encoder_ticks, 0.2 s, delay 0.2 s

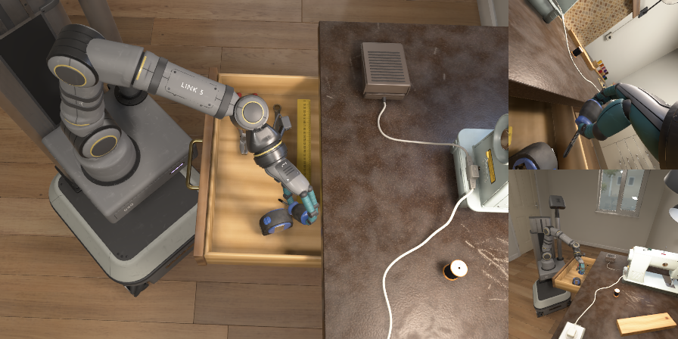R joints -85 6 -50 107 -62 40 75, 507 197 159, 36 -18 -91, 93 0 37, 47, tips 13 18 104, 18 78 106, 3 78 105. Torso joints 228. Camera 669 -76 1087, -28 26 -92, 68 73 0
1076,2119,1479,3266,1342,2503,2906,47,13,18,104,18,78,106,3,78,105,228

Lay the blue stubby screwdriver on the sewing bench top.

1199,2245,1557,3115,1489,2396,2574,32,14,30,101,18,70,106,4,73,105,228
